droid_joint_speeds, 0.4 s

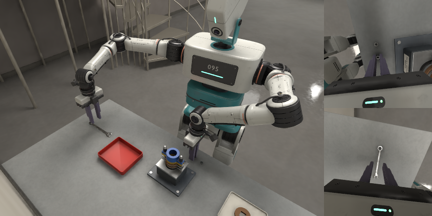R joints 99 77 -108 89 -88 81 -72, 435 -494 922, 0 0 -100, -100 9 0, 35. L joints 101 14 -120 114 -90 60 1, 338 35 864, 0 0 -100, 99 -10 0, 12. Torso joints 395. Base. Camera 952 241 1671, -66 -41 -63, -53 85 1

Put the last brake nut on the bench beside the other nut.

[0.00, 0.00, 0.00, 0.00, 0.00, 0.00, 0.00, 0.73, 0.00, 0.00, 0.00, 0.00, 0.00, 0.00, 0.00, 0.79, 0.000, 0.000, 0.000, 0.000]
